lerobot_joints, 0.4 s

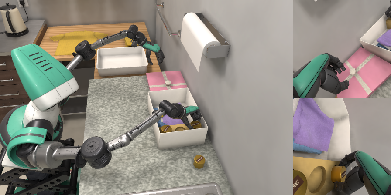R joints 126 23 -88 50 88 -52 -37, 832 -144 92, 51 -27 -81, 55 83 8, 41, tips 14 16 125, 24 72 126, 6 72 125, -10 43 56, -22 42 51. L joints 145 47 -95 69 95 -72 12, 707 279 186, 13 -3 -99, -97 20 -13, 29, tips 15 -25 124, 21 -68 126, 4 -69 126, -13 -69 121, -28 -71 109. Torso joints 74. Base. Camera 504 -867 890, 10 76 -64, 99 -13 0
{"right_j1.pos": 126.4, "right_j2.pos": 23.0, "right_j3.pos": -88.2, "right_j4.pos": 50.1, "right_j5.pos": 88.1, "right_j6.pos": -51.5, "right_j7.pos": -37.5, "right_grip.pos": 43, "right_thumb_x.pos": 14.5, "right_thumb_y.pos": 15.6, "right_thumb_z.pos": 124.5, "right_index_x.pos": 23.6, "right_index_y.pos": 71.6, "right_index_z.pos": 125.8, "right_middle_x.pos": 6.0, "right_middle_y.pos": 72.0, "right_middle_z.pos": 125.2, "right_ring_x.pos": -10.4, "right_ring_y.pos": 43.2, "right_ring_z.pos": 55.9, "right_little_x.pos": -22.0, "right_little_y.pos": 42.0, "right_little_z.pos": 50.7, "left_j1.pos": 144.9, "left_j2.pos": 47.2, "left_j3.pos": -94.8, "left_j4.pos": 69.3, "left_j5.pos": 95.3, "left_j6.pos": -71.8, "left_j7.pos": 11.9, "left_grip.pos": 30, "left_thumb_x.pos": 14.8, "left_thumb_y.pos": -24.9, "left_thumb_z.pos": 124.4, "left_index_x.pos": 21.5, "left_index_y.pos": -68.3, "left_index_z.pos": 125.5, "left_middle_x.pos": 3.9, "left_middle_y.pos": -68.8, "left_middle_z.pos": 125.5, "left_ring_x.pos": -12.6, "left_ring_y.pos": -69.0, "left_ring_z.pos": 121.1, "left_little_x.pos": -27.8, "left_little_y.pos": -70.7, "left_little_z.pos": 109.1, "t1.pos": 73.7, "forward.pos": 0.0, "left.pos": 0.0, "turn_left.pos": 0.0}

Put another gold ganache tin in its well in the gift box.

{"right_j1.pos": 126.3, "right_j2.pos": 23.4, "right_j3.pos": -88.2, "right_j4.pos": 50.7, "right_j5.pos": 87.8, "right_j6.pos": -51.3, "right_j7.pos": -37.1, "right_grip.pos": 28, "right_thumb_x.pos": 15.3, "right_thumb_y.pos": 34.6, "right_thumb_z.pos": 121.6, "right_index_x.pos": 23.1, "right_index_y.pos": 61.7, "right_index_z.pos": 123.8, "right_middle_x.pos": 5.8, "right_middle_y.pos": 64.0, "right_middle_z.pos": 123.0, "right_ring_x.pos": -10.6, "right_ring_y.pos": 43.5, "right_ring_z.pos": 55.8, "right_little_x.pos": -21.3, "right_little_y.pos": 41.1, "right_little_z.pos": 51.2, "left_j1.pos": 144.9, "left_j2.pos": 47.2, "left_j3.pos": -94.8, "left_j4.pos": 69.3, "left_j5.pos": 95.3, "left_j6.pos": -71.8, "left_j7.pos": 11.9, "left_grip.pos": 29, "left_thumb_x.pos": 14.8, "left_thumb_y.pos": -25.1, "left_thumb_z.pos": 124.4, "left_index_x.pos": 21.5, "left_index_y.pos": -68.4, "left_index_z.pos": 125.5, "left_middle_x.pos": 3.9, "left_middle_y.pos": -68.9, "left_middle_z.pos": 125.5, "left_ring_x.pos": -12.6, "left_ring_y.pos": -68.8, "left_ring_z.pos": 121.1, "left_little_x.pos": -27.7, "left_little_y.pos": -70.7, "left_little_z.pos": 109.0, "t1.pos": 73.8, "forward.pos": 0.0, "left.pos": 0.1, "turn_left.pos": 0.0}
